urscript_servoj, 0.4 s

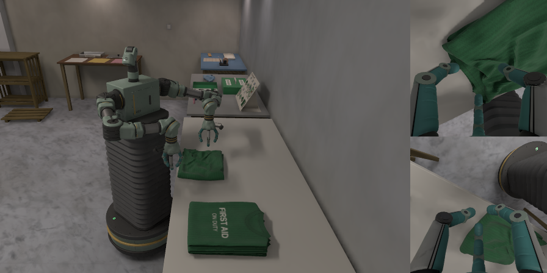R joints 89 33 -93 101 121 -104 -29, 500 -142 130, 0 0 -100, -64 77 0, 30, tips 0 -16 146, 23 13 146, -23 13 146. L joints 66 51 -67 119 117 -118 -126, 439 234 113, 6 -7 -100, 64 -76 9, 81, tips 0 48 146, 42 -24 147, -42 -25 147. Torso joints 371. Base. Camera 1497 -1073 983, -57 69 -44, 76 65 2
servoj([1.5512, 0.5723, -1.6267, 1.7617, 2.1076, -1.8183, -0.5028]) # right
rq_move(202) # right
set_thumb([0.000, -0.016, 0.146]) # right
set_index([0.023, 0.013, 0.146]) # right
set_middle([-0.023, 0.013, 0.146]) # right
servoj([1.1568, 0.8942, -1.1671, 2.0848, 2.0451, -2.0508, -2.2057]) # left
rq_move(109) # left
set_thumb([0.000, 0.048, 0.146]) # left
set_index([0.042, -0.024, 0.147]) # left
set_middle([-0.042, -0.025, 0.147]) # left
set_torso([0.371])
set_base([0.000, 0.000, 0.0000])

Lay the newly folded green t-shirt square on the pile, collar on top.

servoj([1.5509, 0.4896, -1.6408, 1.7552, 2.0971, -1.8007, -0.4343]) # right
set_thumb([0.000, -0.015, 0.147]) # right
set_middle([-0.023, 0.014, 0.146]) # right
servoj([1.2891, 0.6655, -1.2361, 1.7850, 2.1164, -2.1467, -2.2051]) # left
set_thumb([0.000, 0.048, 0.147]) # left
set_base([0.000, 0.000, -0.0004])
